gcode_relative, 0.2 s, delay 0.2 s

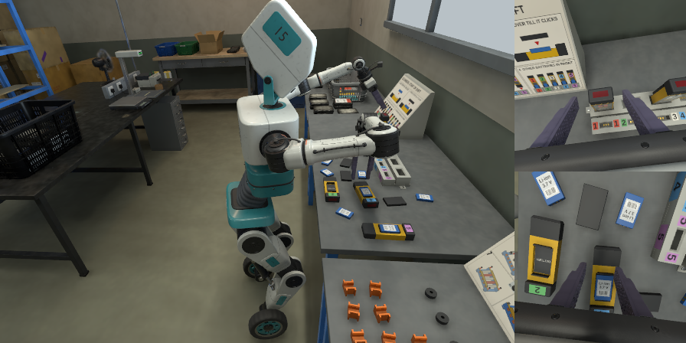R 442 -51 896, 0 0 -100, 98 -19 0, 51. L 715 355 1063, 55 -13 -82, -22 -98 0, 81. Base. Camera -91 -1031 1595, 7 85 -53, 99 -12 -6

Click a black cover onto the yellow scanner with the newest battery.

T1 G91 G1 X-3.8 Y39.6 Z-8.0 A-0.2 B-0.2 C-2.3 S68.1
